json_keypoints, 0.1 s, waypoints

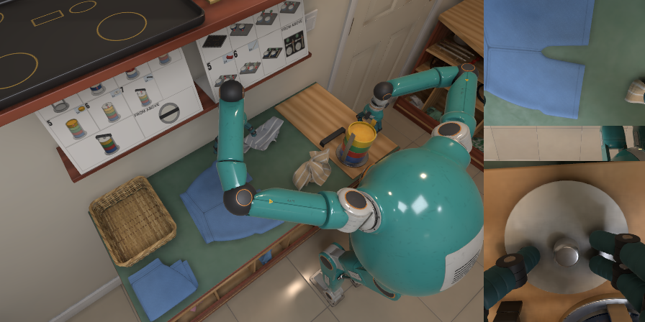R 386 -256 37, 0 -1 -100, -100 -5 0, 40, tips 0 -29 145, 12 28 146, -12 28 146. L 484 368 288, -1 0 -100, 0 -100 0, 126, tips 0 75 145, 12 -74 147, -12 -74 147. Base. Camera -90 689 1148, 48 -29 -83, -55 -84 -3
{"right": {"points": [385.7, -255.0, 156.8, 415.5, -254.3, 36.8, 356.0, -257.2, 36.8], "thumb": [0.0, -28.7, 145.4], "index": [11.5, 27.9, 146.4], "middle": [-11.5, 28.1, 146.4]}, "left": {"points": [485.0, 367.9, 407.8, 484.1, 294.5, 288.1, 484.2, 440.6, 287.6], "thumb": [0.0, 75.1, 145.4], "index": [11.5, -74.1, 146.5], "middle": [-11.5, -74.1, 146.5]}, "base": [0.0, 0.0, 0.000]}

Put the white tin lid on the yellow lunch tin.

{"right": {"points": [385.7, -255.2, 156.6, 399.9, -255.3, 36.6, 371.8, -256.7, 36.6], "thumb": [0.0, -7.7, 138.8], "index": [11.5, 11.7, 142.3], "middle": [-11.5, 11.9, 142.4]}, "left": {"points": [484.5, 367.6, 408.5, 484.5, 294.6, 288.5, 484.5, 440.7, 288.5]}, "base": [0.6, -0.2, 0.000]}
